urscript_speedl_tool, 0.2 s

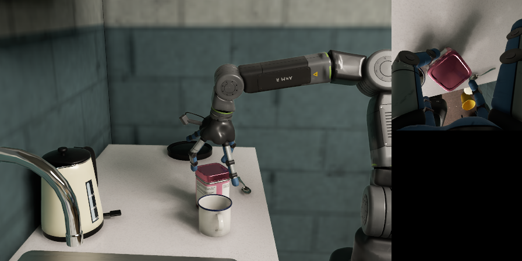R 40 416 1046, -17 96 24, 82 0 58, 88, tips 0 -53 146, 112 0 132, 0 51 147, -112 0 132. Camera 555, 0 29 96, 100 0 0

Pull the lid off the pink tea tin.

speedl(in_tool([-0.024, -0.002, 0.095, 0.00, 0.00, 0.00]), a=5)
rq_move(115)
set_thumb([0.000, 0.008, 0.001])
set_index([0.004, 0.000, -0.005])
set_middle([0.000, 0.000, 0.000])
set_ring([-0.005, 0.000, -0.006])
